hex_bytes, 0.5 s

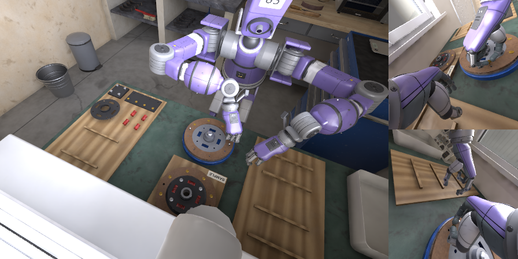R 209 674 463, -1 100 2, 24 2 -97, 0, tips 18 35 106, 19 56 108, 7 44 67, -10 41 59. L 295 657 352, 0 100 0, 93 0 36, 43, tips 14 -18 124, 23 -75 126, 6 -76 126, -10 -40 66. Base. Camera 730, 6 80 59, 100 -7 0

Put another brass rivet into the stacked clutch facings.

8007FB851800800800FFF8008008008037EE7F880080080080080D7FB8008008008008008008CE800800800800800800800800800800800800800800800
